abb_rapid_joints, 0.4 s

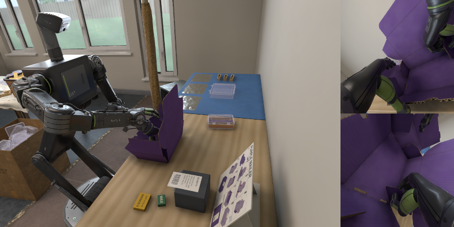R joints 84 28 -107 84 73 -36 -24, 572 -79 40, 40 -24 -88, 18 97 -18, 0, tips 23 37 106, 19 52 106, 6 46 60, -10 43 56, -22 42 51. L joints 10 14 -55 120 -53 -88 66, 435 89 75, 57 19 -80, -76 -27 -60, 96, tips 15 21 118, 21 -113 119, 4 -114 121, -12 -115 116, -28 -113 96. Torso joints 418. Base. Camera 904 -820 658, -31 83 -46, 95 31 -8
T_ROB_R: MoveAbsJ [84.0,28.3,-107.2,83.9,72.6,-36.0,-24.4], vmax, fine, tool0;
T_ROB_R: g_MoveTo 0.0;
T_ROB_R: Set_thumb [23.3,37.0,106.4];
T_ROB_R: Set_index [19.3,52.0,106.5];
T_ROB_R: Set_middle [6.3,46.0,60.3];
T_ROB_R: Set_ring [-10.0,42.5,55.9];
T_ROB_R: Set_little [-21.6,41.8,51.0];
T_ROB_L: MoveAbsJ [10.1,14.0,-54.9,119.7,-53.3,-87.9,65.8], vmax, fine, tool0;
T_ROB_L: g_MoveTo 96.0;
T_ROB_L: Set_thumb [14.9,20.9,117.9];
T_ROB_L: Set_index [20.7,-113.2,119.4];
T_ROB_L: Set_middle [4.3,-114.4,120.5];
T_ROB_L: Set_ring [-12.3,-115.4,116.4];
T_ROB_L: Set_little [-28.4,-112.6,96.3];
Set_torso [418.4];
Set_base [0.0,0.0,0.0];

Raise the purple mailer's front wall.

T_ROB_R: MoveAbsJ [82.4,27.8,-107.9,82.4,72.4,-35.0,-25.3], vmax, fine, tool0;
T_ROB_R: Set_thumb [21.2,57.6,94.3];
T_ROB_R: Set_index [23.0,36.5,95.8];
T_ROB_R: Set_middle [6.5,45.1,62.7];
T_ROB_R: Set_ring [-10.1,42.8,55.7];
T_ROB_R: Set_little [-21.2,41.1,51.5];
T_ROB_L: MoveAbsJ [17.4,8.9,-45.5,117.6,-36.3,-93.9,55.7], vmax, fine, tool0;
T_ROB_L: Set_thumb [17.6,21.4,118.4];
T_ROB_L: Set_index [20.7,-114.2,119.4];
T_ROB_L: Set_middle [4.3,-115.4,120.5];
T_ROB_L: Set_ring [-12.4,-115.6,116.2];
T_ROB_L: Set_little [-28.4,-112.7,96.7];
